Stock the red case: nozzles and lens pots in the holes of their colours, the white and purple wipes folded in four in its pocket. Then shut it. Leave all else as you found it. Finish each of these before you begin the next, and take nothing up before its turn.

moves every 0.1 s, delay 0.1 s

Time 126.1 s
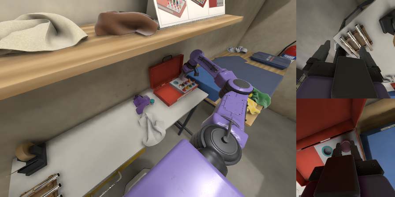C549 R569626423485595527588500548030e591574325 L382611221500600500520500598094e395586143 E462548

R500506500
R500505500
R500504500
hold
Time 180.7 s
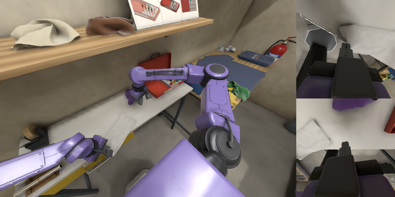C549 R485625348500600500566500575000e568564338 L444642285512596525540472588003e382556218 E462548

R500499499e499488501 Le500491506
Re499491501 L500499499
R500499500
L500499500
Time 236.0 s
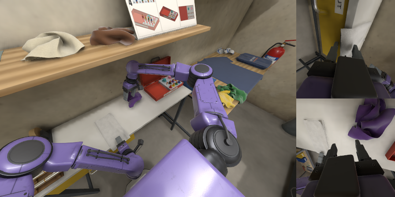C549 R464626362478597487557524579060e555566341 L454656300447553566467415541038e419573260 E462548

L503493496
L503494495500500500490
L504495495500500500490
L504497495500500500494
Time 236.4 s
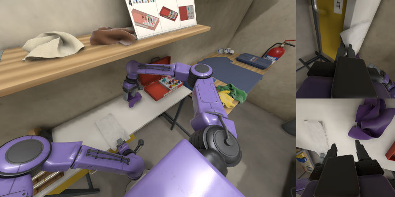C549 R464626362478597487557524579060e555566341 L455654299447553566467415541012e419572260 E462548

L503498496500500500494
L502499497
hold
hold
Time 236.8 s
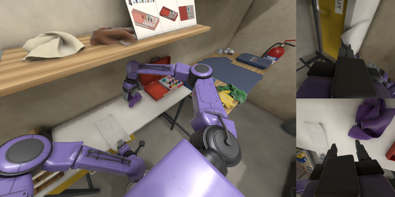C549 R464626362478597487557524579060e555566341 L456653297447553566467415541006e420571260 E462548

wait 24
L499495501498500499500
L498490503496500497500
L495483506493499495500
L493479508492498493500
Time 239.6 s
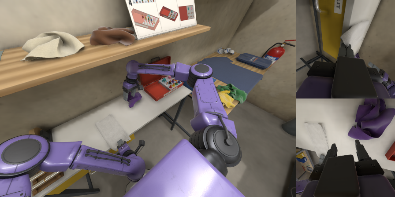C549 R464626362478597487557524579060e555566341 L456651297448555565466416543006e418570259 E462548

L490479511490498492500
L488481513490498491500
L485484515490499491500
L484486516490498491500
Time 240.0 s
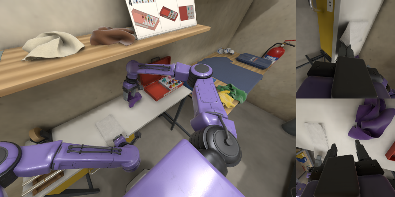C549 R464626362478597487557524579060e555566341 L453644301452566557457425551006e407568253 E462548

L484487517490498492500
L484488518491498492500
L484488518491499492500
L483489518491499491500
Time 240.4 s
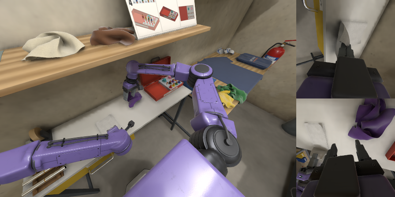C549 R464626362478597487557524579060e555566341 L447639307458578547449437558006e399568247 E462548

L483490518490498491500
L483492518490498491500
L483495519489498490500
L482498519489498489500
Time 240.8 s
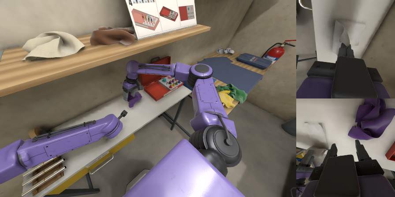C549 R464626363478597487557524579060e555566341 L441636313466587537441450564006e395569243 E462548

L482501519488497488500
L482503519488497488500
L483504519489497489500
L483505519489497489500
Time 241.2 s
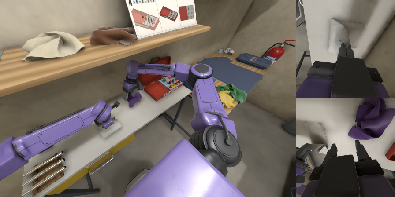C549 R464626362478597487557524579060e555566341 L435636320478595522433469568006e395572243 E462548

L484507519489497489500
L484508518490497489500
L485510517491498491500
L486510514493498492500
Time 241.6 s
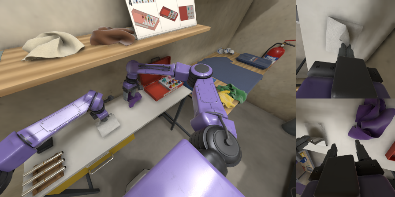C549 R464626362478597487557524579060e555566341 L429638327491599508428488568006e398575246 E462548

L489508511495499495500
L492506508497499496500
L496504504
hold
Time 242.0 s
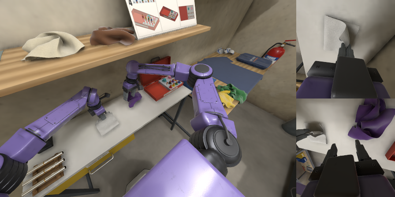C549 R464626362478597487557524579060e555566341 L424641331499600500426499568006e403577250 E462548

hold
hold
hold
hold
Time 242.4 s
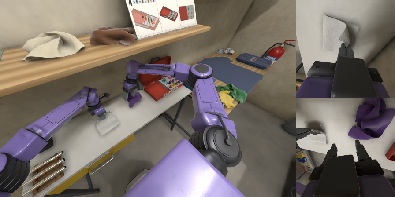C549 R464626362478597487557524579060e555566341 L424642332500600500426500567006e403578251 E462548

hold
hold
hold
hold
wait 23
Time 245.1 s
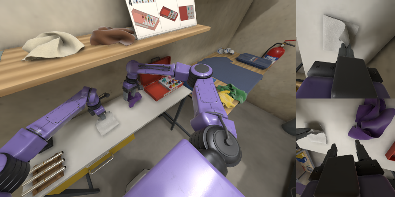C549 R464626362478597487557524579060e555566341 L424642332500600500426500567006e403578251 E462548

L501502498499500499500
L503504496498500498500
L505508494496500497500
L506511493496500496500
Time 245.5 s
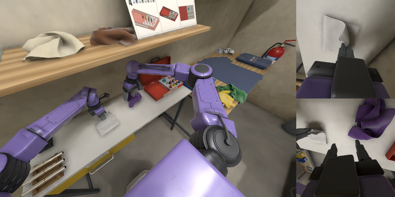C549 R464626362478597487557524579060e555566341 L424643331501600499426501567006e403578251 E462548

L505513494495500495500
L503513496496500495500
L501510499497500496500
L500508500498500497500
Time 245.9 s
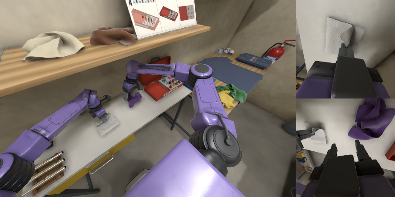C549 R464626362478597487557524579060e555566341 L426647329506600494426509567006e405580251 E462548

hold
L500502500
hold
hold
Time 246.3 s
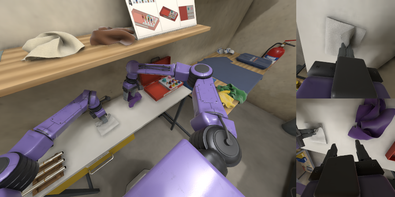C549 R464626362478597487557524579060e555566341 L426649329509599492427512567006e406582252 E462548

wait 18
L498499502
L496498504500500501500
L494497506500501501500
L493496508501501501500
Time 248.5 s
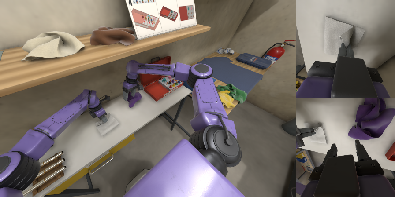C549 R464626362478597487557524579060e555566341 L425648330509599492427512567006e406582252 E462548

L491498509
L491500509500501500500
L492503508499502499500
L494504506498502499500
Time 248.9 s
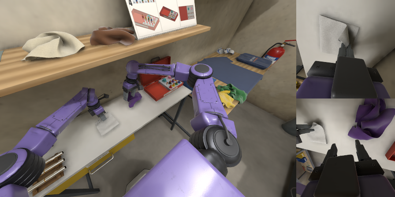C549 R464626363478597487557524579060e555566341 L422648333508599492427512568006e409581254 E462548

L496504505
L497503503499501499500
L498502502
hold
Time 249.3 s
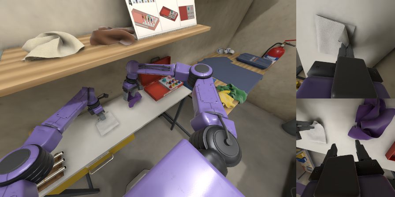C549 R464626362478597487557524579060e555566341 L421649335510599490429514569006e414582257 E462548

hold
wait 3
L499500499500500500490
hold
hold
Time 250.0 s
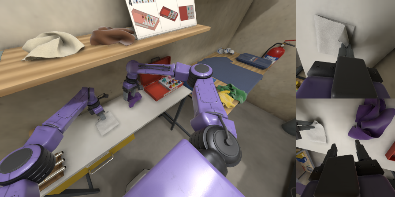C549 R464626362478597487557524579060e555566341 L421649335510599490429514569006e415582257 E462548

hold
hold
hold
hold
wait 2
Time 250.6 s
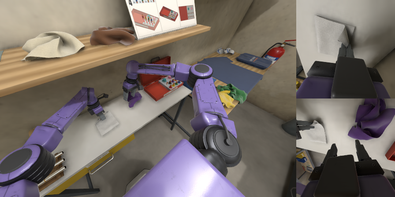C549 R464626362478597487557524579060e555566341 L420649335510599490429514569006e415582257 E462548

hold
hold
hold
hold
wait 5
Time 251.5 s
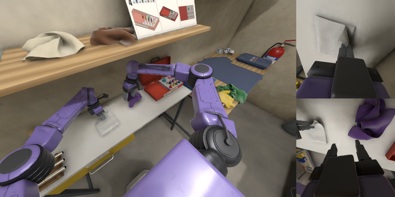C549 R464626362478597487557524579060e555566341 L420649335510599490429514569006e415582257 E462548

hold
hold
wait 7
L499499502500500500515
L498499503501500501522
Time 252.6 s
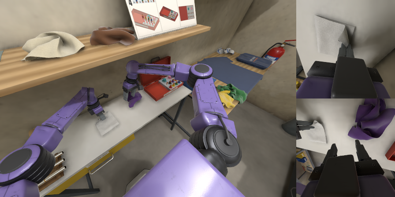C549 R464626362478597487557524579060e555566341 L420649335510599490429514569006e415582257 E462548

L496499505504500504500
L495498506506500506500
L495498504506500505500
L497499503504500503500
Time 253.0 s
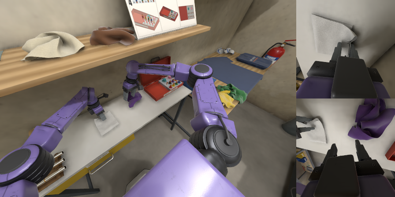C549 R464626362478597487557524579060e555566341 L419649336506600493429509569028e414582257 E462548

L496500503503500503500
L495501506503500504500
L491500510505500506500
L488499512507500507500
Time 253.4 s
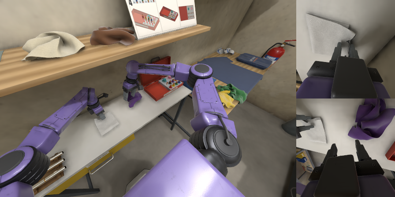C549 R464626362478597487557524579060e555566341 L418649338501600498428502570028e412581256 E462548

L487494510507500507500
L488490505505500505500
L491486500504500503500
L492485496503500502500
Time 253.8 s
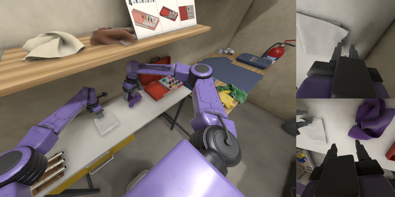C549 R464626362478597487557524579060e555566341 L414647341494600505429492569028e411580255 E462548

L495485492
L496486490501500501500e484496490
L497486489e485494490
L498487489501500501500e485494489
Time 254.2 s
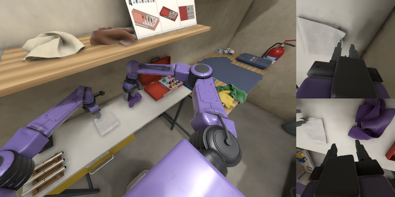C549 R464626362478597487557524579060e555566341 L411642339492599508429488569028e405577252 E462548

L498487489e487491491
L498489490500500501500e490495491
L497490492500500501500e492494494
L499493495
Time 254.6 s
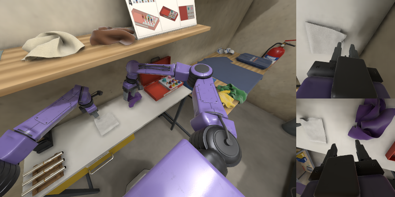C549 R464626363478597487557524579060e555566341 L411637335490599509429486569028e400575248 E462548

hold
L500499499
hold
hold
hold
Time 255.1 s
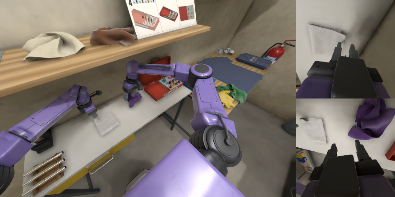C549 R464626362478597487557524579060e555566341 L410636334490599509429486569028e399574247 E462548

L505503497499501499504
L510506495499501498509
L517510492497502497500
L520512491497502497506
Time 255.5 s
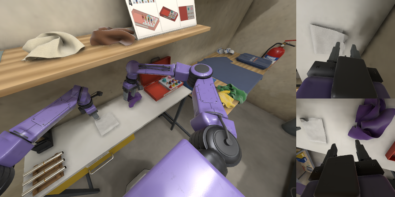C549 R464626362478597487557524579060e555566341 L412637333491599509429488570037e399575247 E462548

L523514490496503496500
L524514490496503496506
L524514490496503496500
L523515490496503496500
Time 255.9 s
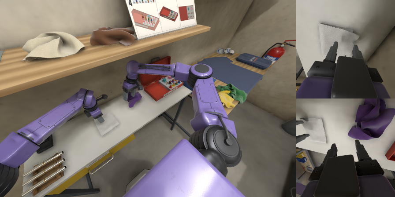C549 R464626362478597487557524579060e555566341 L420642330496600504431494573049e399577247 E462548

L518517491497502497500
L512518494498501498500
L506516497499501499500
L502513499499500499504
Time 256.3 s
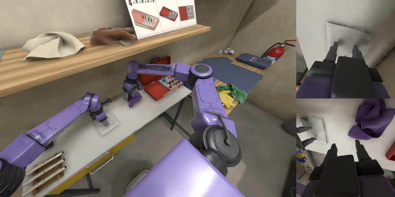C549 R464626362478597487557524579060e555566341 L426648327499600501433499574049e400580248 E462548

hold
L500503500500500500500
hold
L500500500
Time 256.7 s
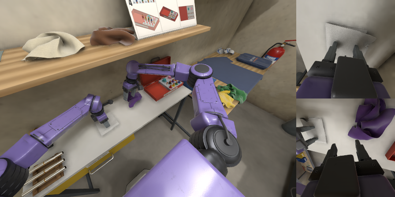C549 R464626362478597487557524579060e555566341 L427651327500600500433500574053e401582248 E462548

hold
L500500500500500500503
hold
L500500500500500500494
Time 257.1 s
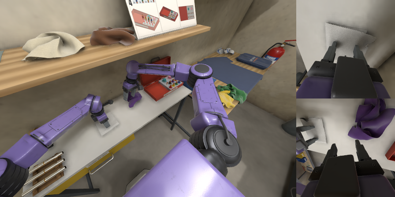C549 R464626362478597487557524579060e555566341 L427651327500600500433500575056e401582248 E462548

hold
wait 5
L500501499
hold
hold
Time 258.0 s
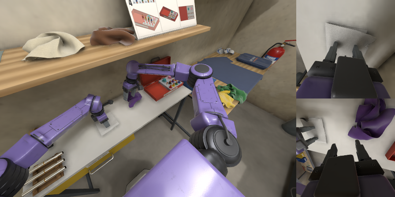C549 R464626362478597487557524579060e555566341 L427651327500600500433500575050e401582248 E462548

L502499498500504500500
L503500497500508500500
L506500494500513500500
L507501492500516500500
